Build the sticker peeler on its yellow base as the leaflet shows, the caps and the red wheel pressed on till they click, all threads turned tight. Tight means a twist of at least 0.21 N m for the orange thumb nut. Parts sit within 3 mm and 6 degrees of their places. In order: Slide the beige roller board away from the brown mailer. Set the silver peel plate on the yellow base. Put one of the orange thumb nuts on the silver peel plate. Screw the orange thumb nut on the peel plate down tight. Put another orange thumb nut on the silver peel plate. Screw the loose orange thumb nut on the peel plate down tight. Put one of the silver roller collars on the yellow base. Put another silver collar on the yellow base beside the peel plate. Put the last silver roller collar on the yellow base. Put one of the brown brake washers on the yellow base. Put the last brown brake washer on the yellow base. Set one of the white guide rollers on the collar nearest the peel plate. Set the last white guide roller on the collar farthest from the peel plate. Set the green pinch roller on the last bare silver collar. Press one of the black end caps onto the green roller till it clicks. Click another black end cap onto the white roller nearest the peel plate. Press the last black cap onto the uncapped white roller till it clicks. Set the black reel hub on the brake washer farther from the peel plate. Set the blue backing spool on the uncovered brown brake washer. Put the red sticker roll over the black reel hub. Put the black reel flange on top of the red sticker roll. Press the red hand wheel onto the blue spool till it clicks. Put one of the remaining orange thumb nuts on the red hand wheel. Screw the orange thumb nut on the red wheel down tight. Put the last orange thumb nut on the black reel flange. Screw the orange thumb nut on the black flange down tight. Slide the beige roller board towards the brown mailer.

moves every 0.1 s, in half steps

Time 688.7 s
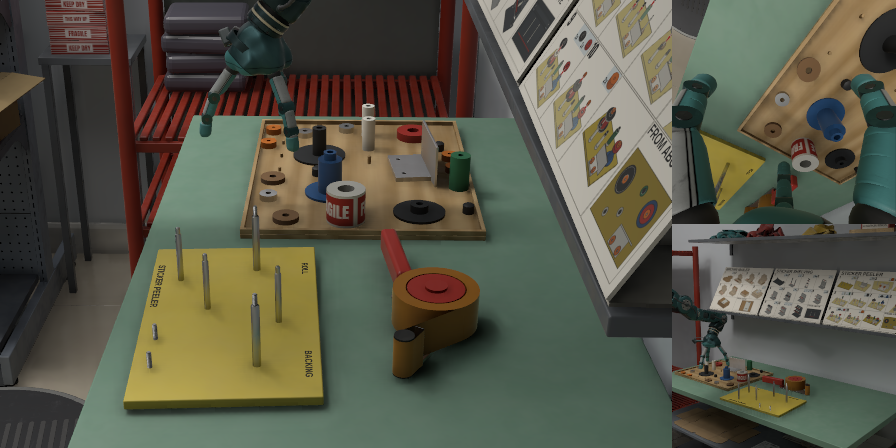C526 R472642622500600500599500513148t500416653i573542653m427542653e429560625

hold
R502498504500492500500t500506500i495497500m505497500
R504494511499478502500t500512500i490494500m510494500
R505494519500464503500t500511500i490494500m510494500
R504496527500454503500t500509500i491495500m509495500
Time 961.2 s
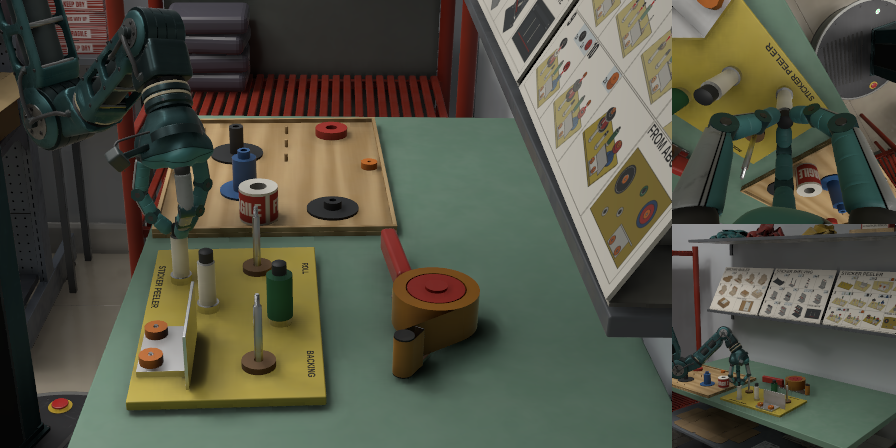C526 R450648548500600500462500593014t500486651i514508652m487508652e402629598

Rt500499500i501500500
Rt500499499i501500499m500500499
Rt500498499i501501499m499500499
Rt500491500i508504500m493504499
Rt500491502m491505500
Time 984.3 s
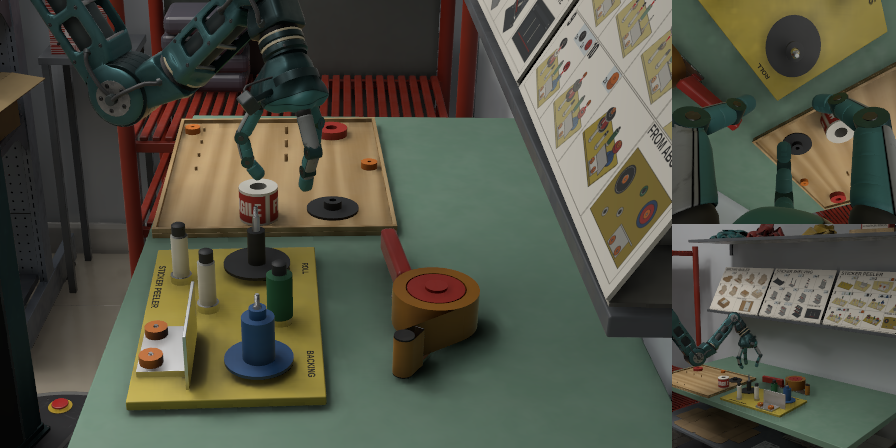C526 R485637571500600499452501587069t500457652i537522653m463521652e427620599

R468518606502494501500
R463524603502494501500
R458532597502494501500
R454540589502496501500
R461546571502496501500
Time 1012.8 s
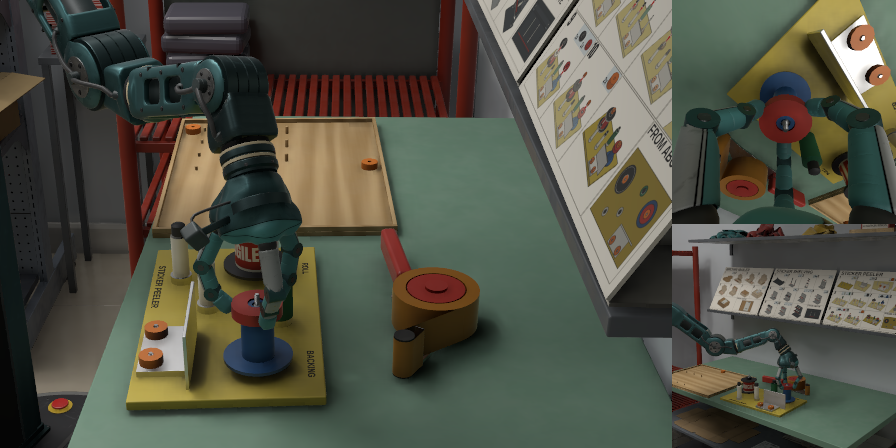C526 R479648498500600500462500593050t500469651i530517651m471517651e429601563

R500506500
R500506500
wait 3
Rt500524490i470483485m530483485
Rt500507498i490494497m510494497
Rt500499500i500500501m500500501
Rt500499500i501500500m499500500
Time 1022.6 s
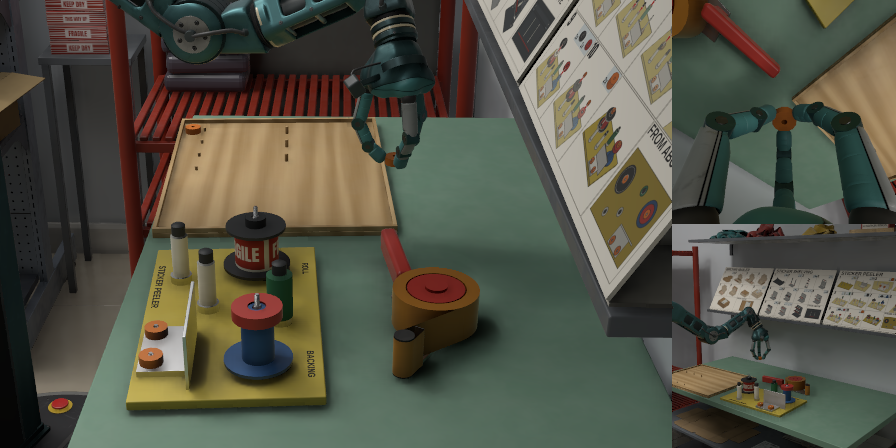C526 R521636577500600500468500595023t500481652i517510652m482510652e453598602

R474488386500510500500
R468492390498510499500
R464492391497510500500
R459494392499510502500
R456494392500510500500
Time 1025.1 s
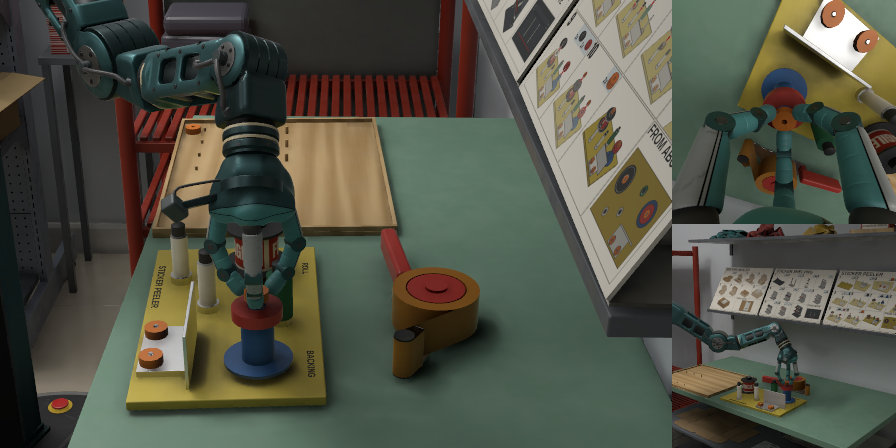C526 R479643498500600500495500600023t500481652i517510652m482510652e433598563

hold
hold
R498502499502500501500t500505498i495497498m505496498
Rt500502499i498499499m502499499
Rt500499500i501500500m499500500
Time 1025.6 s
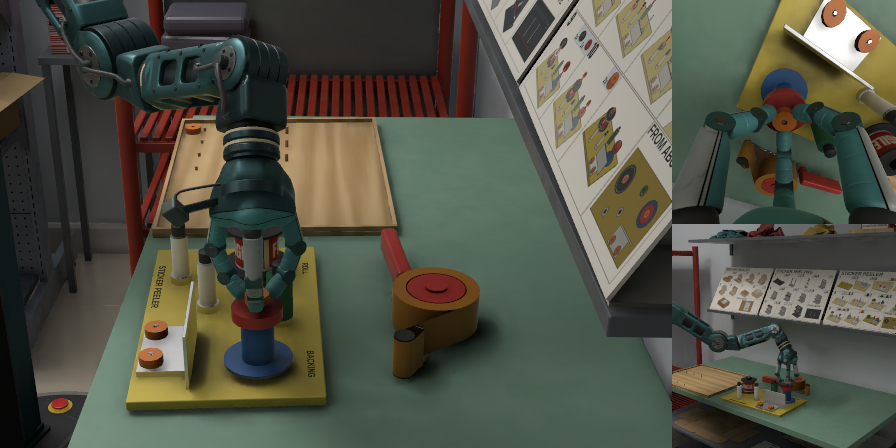C526 R479644498500600500495500600023t500481652i517510652m482511652e433598563

Rt500498500i501501500
Rt500498500i502501500m499501500
Rt500498500i502501500m498501500
Rt500497500i503502500m497502500
Ri502501500
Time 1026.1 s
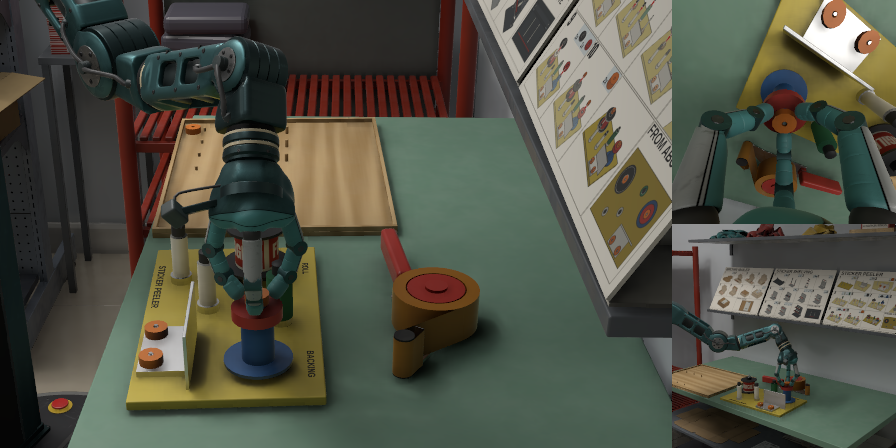C526 R479644498500600500495500600030t500478652i520511652m479512652e433598563

Rt500497500m499501500
Ri501501500m501500500
R503500500
R509502489
R515504484
R517502498
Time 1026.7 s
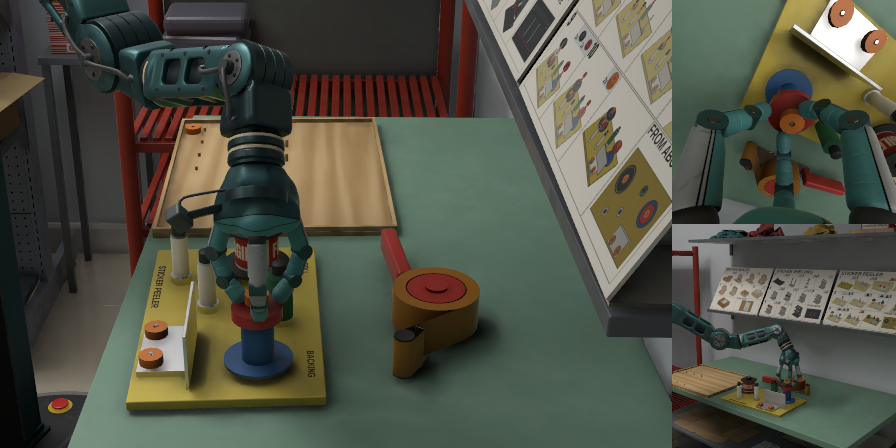C526 R480645496500600501495499600035t500475652i523513653m478512652e434595561

R519500518
R528500520
R538500510i495497499
R542498496
R537500489i490494498
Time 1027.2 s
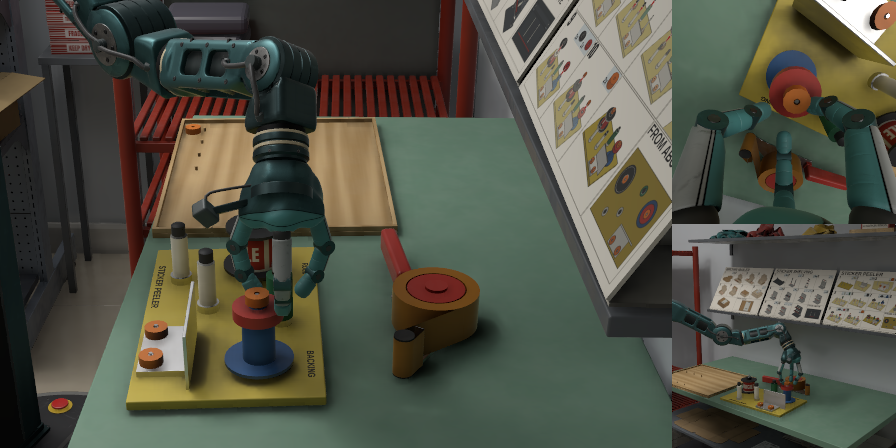C526 R487645499499600501495499600040t500475652i531518655m478512652e438591562

R512500507i487493496
R484502533i486492495
R464502551i491495496
R470498530i501500500
R484498500i504502502
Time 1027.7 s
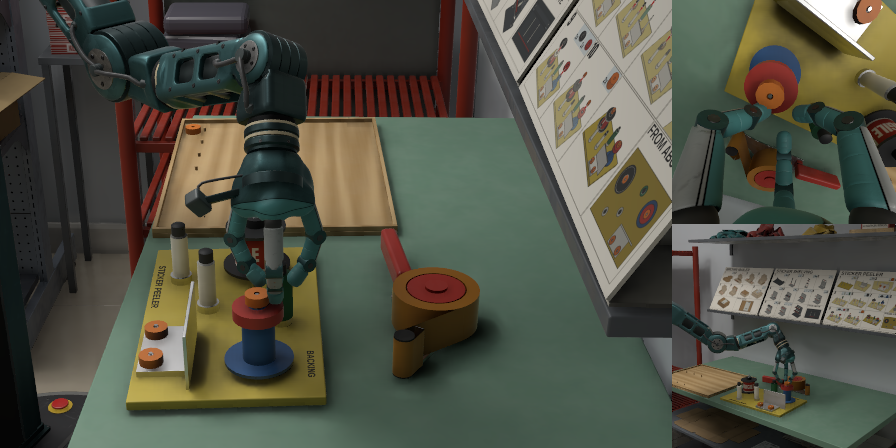C526 R484645506500600500495500600030t500475652i517510650m478512652e435600567

R488500477i505503502
R478502470
R465500477t500498501
R457500486
R478500480
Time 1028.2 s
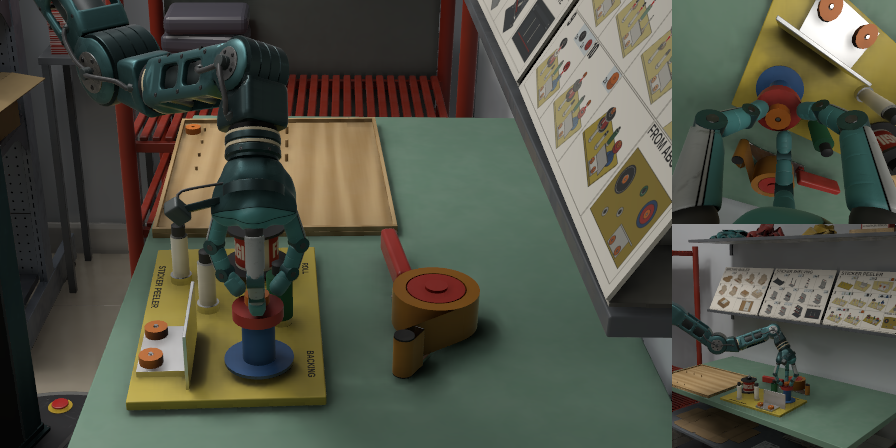C526 R478645500500600500495500600035t500472653i522512652m478512652e432600565

R509500466
R526500480t500501499
R525502507
R529502518
R537498515i496498499
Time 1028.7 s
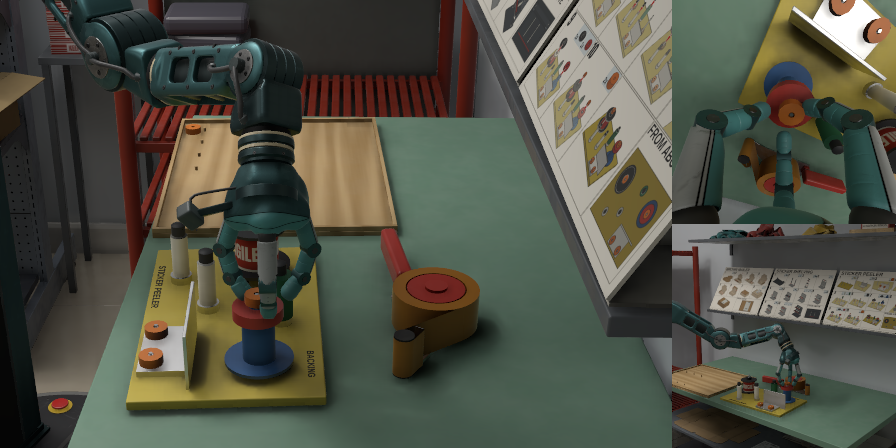C526 R482645498499600501495499600038t500474652i527516653m478512652e435595562

R541498500i493496499
R540500489i491495498
R515500504i488493497
R485500529i486492496
R463502552i491495497
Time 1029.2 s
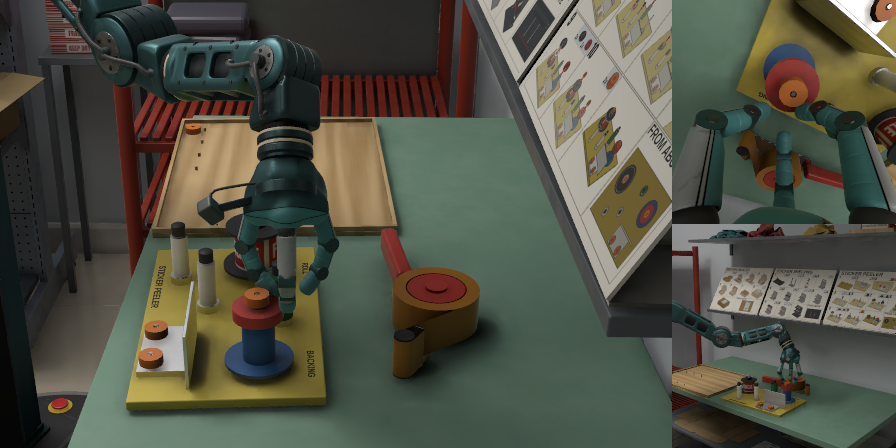C526 R487645501500600500495499600032t500474652i520511652m478512652e438593563

R470498535i501500500
R485500503i504502501
R489500478i505503501
R480502468i503502501
R466502475
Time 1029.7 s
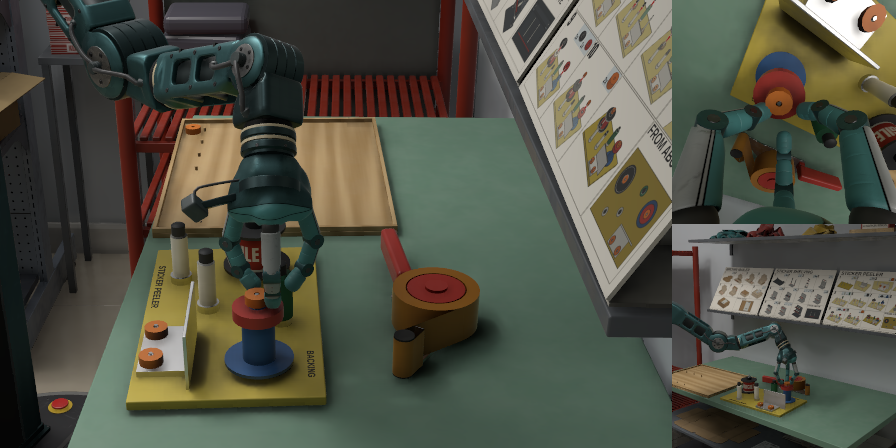C526 R482645502500600500494500600034t500475652i521512652m478512652e434598565

R457500486t500498501
R475500483
R508500468t500503500
R526500477
R526500503t500501500
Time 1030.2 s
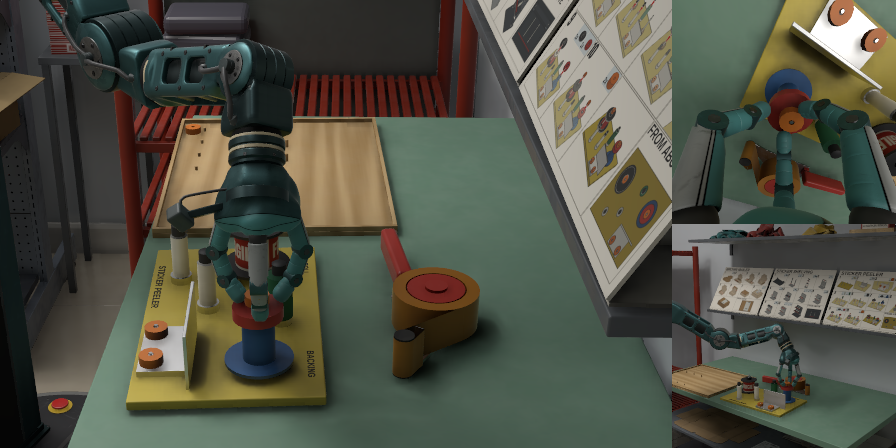C526 R481645497500600501495499600036t500474653i524514653m478512652e434595561

R527500517
R537498515i496498499
R540500501i494496498
R540500489i491495497
R519500502i488493496
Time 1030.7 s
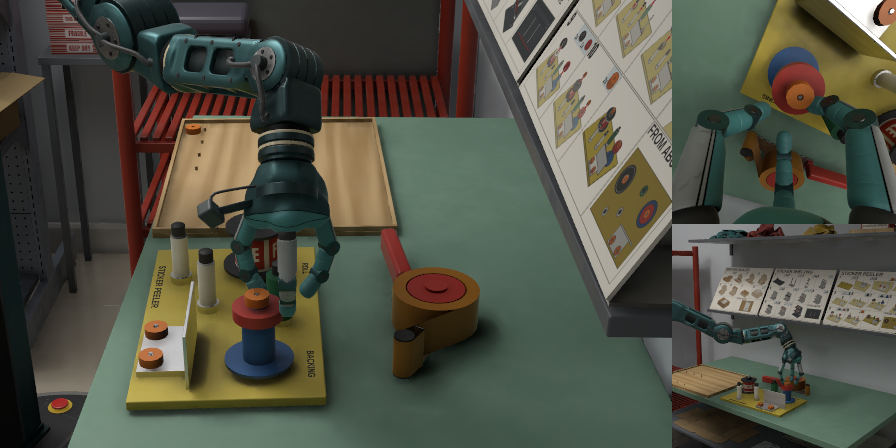C526 R488645499499600501495499600041t500475653i531518655m478512652e439589561

R490500528i485491496
R464502551i489494496
R467500538i499500500
R482498506i504502501
R489500478i505503502
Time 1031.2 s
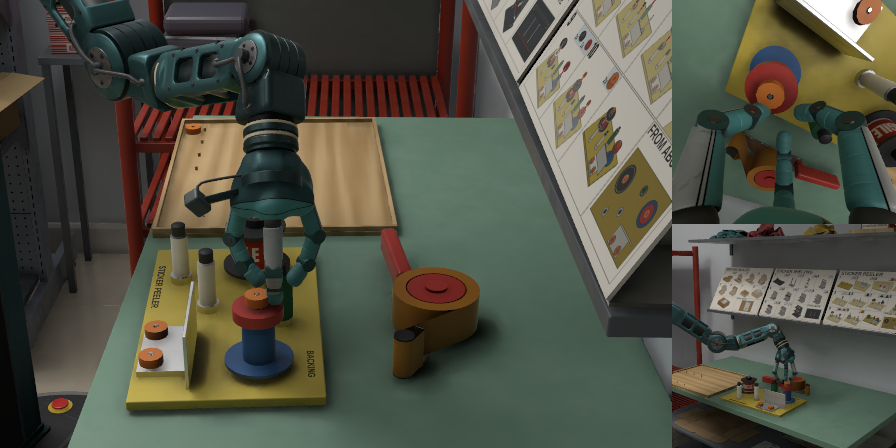C526 R484645505500600500495500600032t500475653i519511651m478512652e435600567

R481502469
R467500474t500499500
R457498486
R474500484t500501499
R505500468
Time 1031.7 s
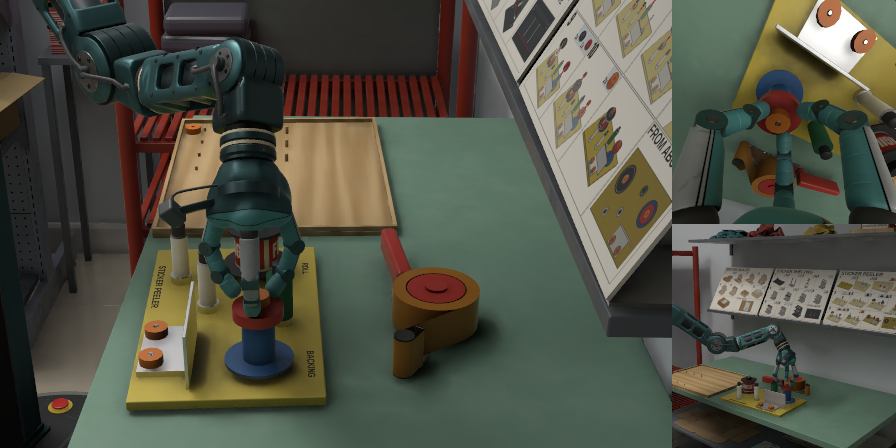C526 R478645500500600500495500600035t500473653i521512652m478512652e432600564

R526500477
R526500503
R527502517
R534498515
R540498501i494496498
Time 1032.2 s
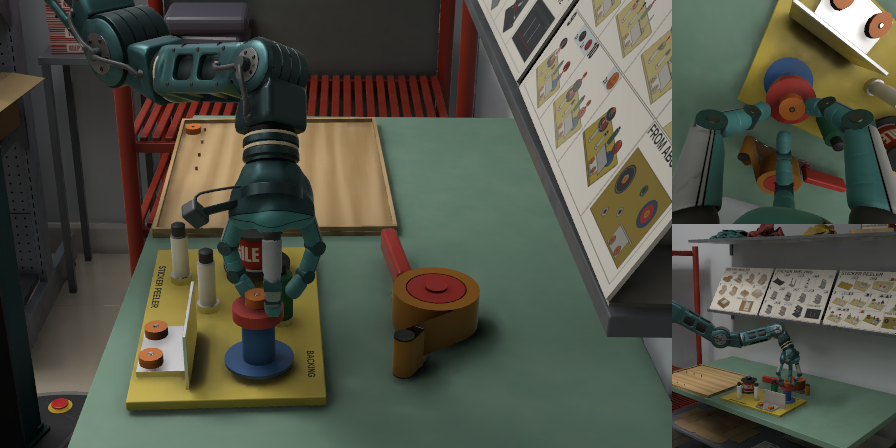C526 R484645499499600501495499600039t500475652i528516654m478512652e436594562

R543500488i491495498
R523500500i489493497
R490500525i485491496
R465504549i490494496
R467500540i499499500
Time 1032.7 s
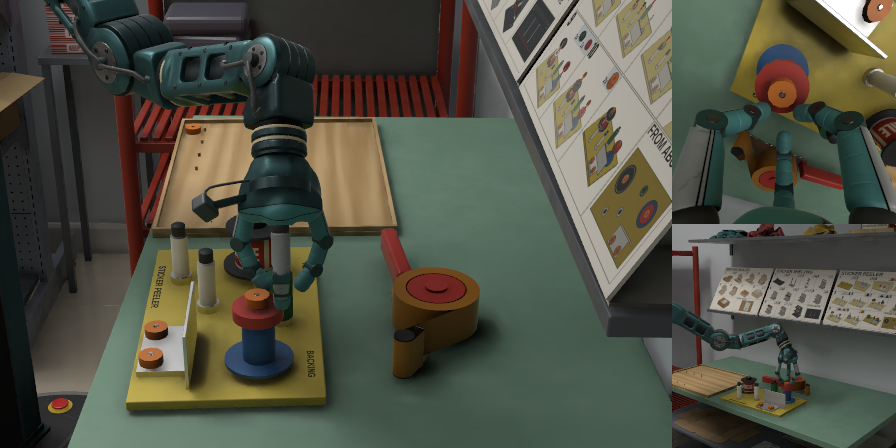C526 R485645505500600500495500600030t500475652i517510650m478512652e436597565

R481498511i504502501
R488498483i505503502
R482502468
R469500472t500499501
R456500485t500498501
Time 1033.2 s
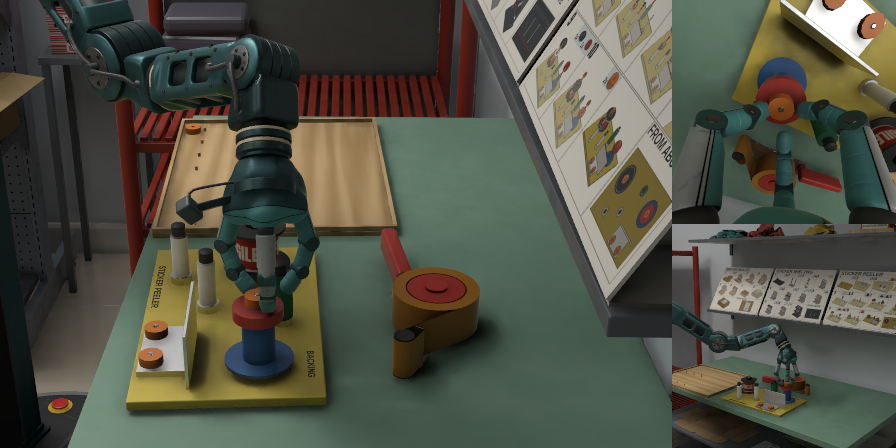C526 R481645501500600500494500600035t500473653i522513652m478512652e434599565

R467500494
R493500489
R511500486t500503499
hold
hold
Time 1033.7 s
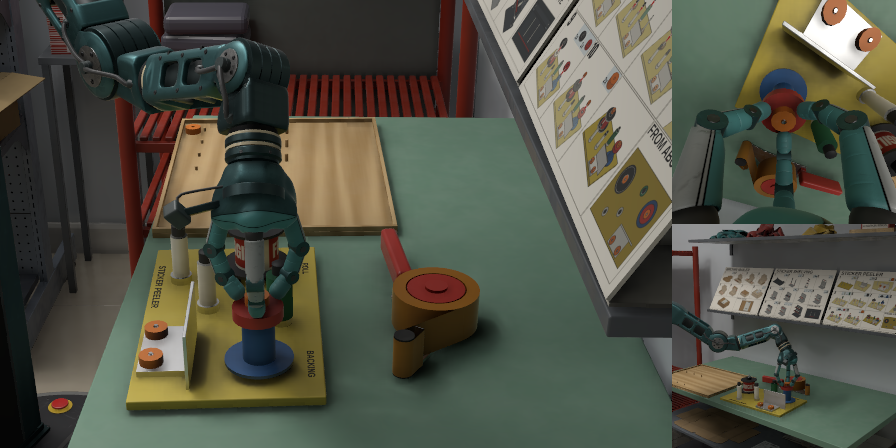C526 R479645499500600501495499600034t500475652i522513652m478512652e433598563

hold
R499498502
hold
hold
R503500500
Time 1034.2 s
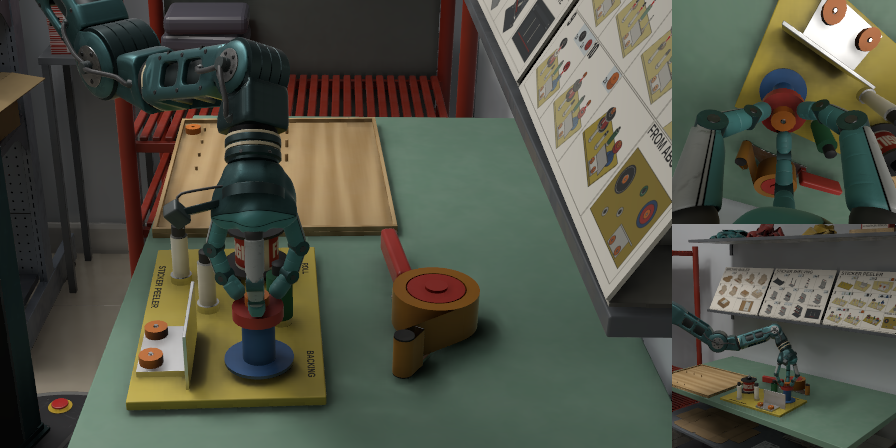C526 R479645499500600500495500600034t500475652i522513652m478512652e433598563

R502500501
hold
hold
hold
R507500488
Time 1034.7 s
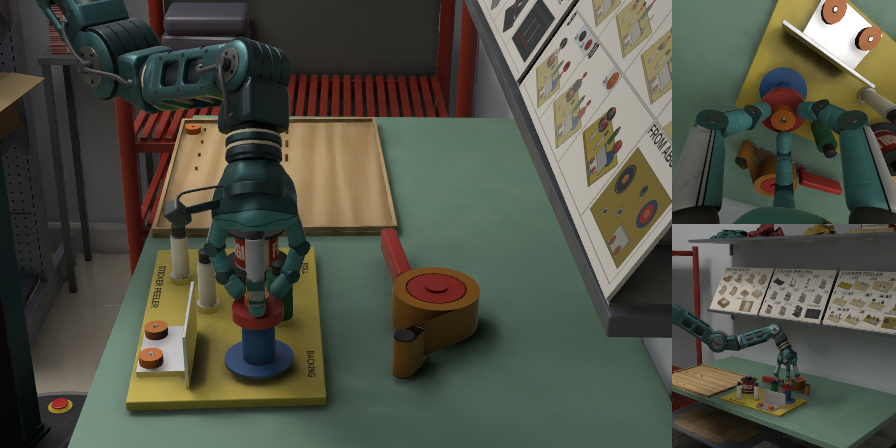C526 R479645499500600500495500600034t500475652i522513652m478512652e433598563

R512500479
R516498493
R517498514
R528498520i496498499
R538500513i494497498
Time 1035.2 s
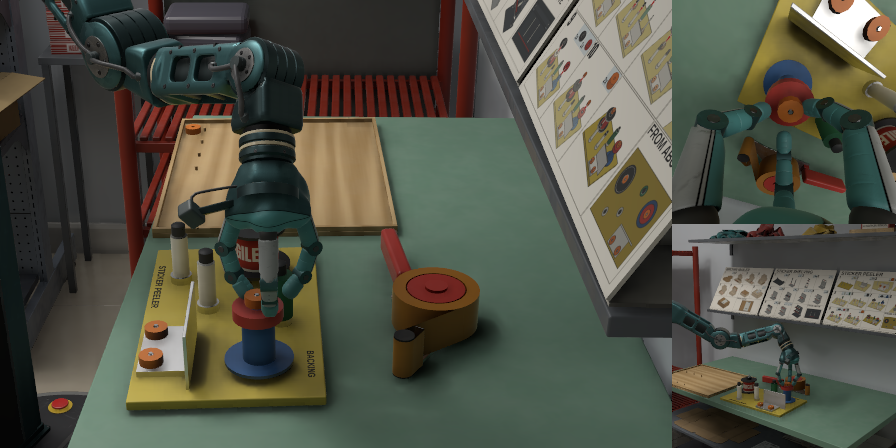C526 R484645499500600501495499600038t500475652i527516654m478512652e436595562

R542500496i493496498
R537500489i491495497
R511500506i489493496
R480500535i490494496
R463502555i496498499
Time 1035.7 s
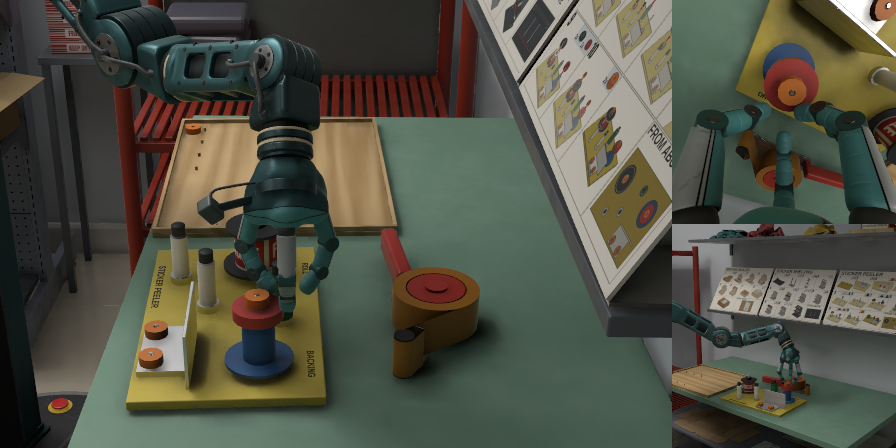C526 R486645503500600500495500600031t500475652i518510650m478512652e438594564

R471498533i502501501
R484498500i504502502
R489500476
R481502469i502501501
R466502475t500497501
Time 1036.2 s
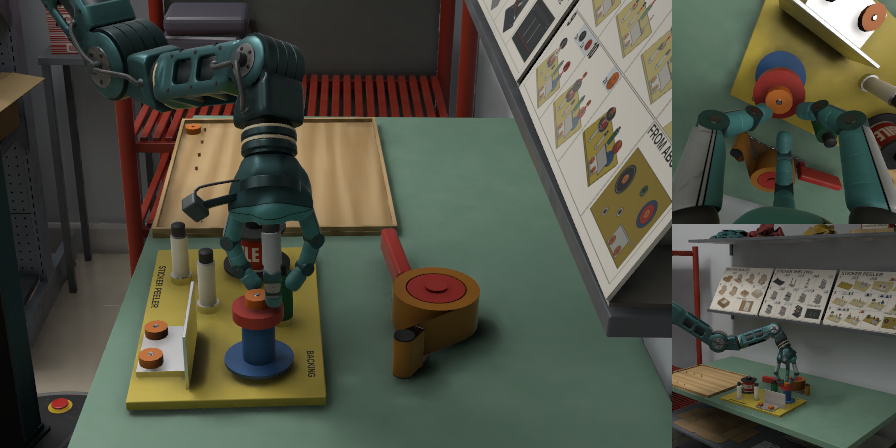C526 R483645503501600500494500600032t500477652i521512652m478512652e434598565

R457500486
R477500481t500499500
R508500468t500502499
R526500480t500502499
R525502507
